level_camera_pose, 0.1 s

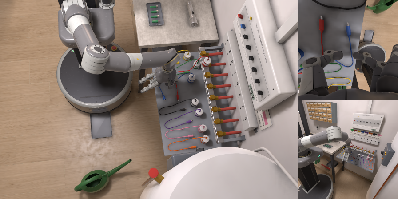R 173 1553 602, -3 99 -13, -98 -5 -17, 26, tips 0 -26 158, 30 125 156, 0 24 160, -30 125 157. Base. Camera 1597, 6 95 31, 100 -6 0
R543888401497599487402495483026t500500500i500500500m500500500r500500500 B500500500

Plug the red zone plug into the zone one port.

R543882401501597477403495476026i500501500
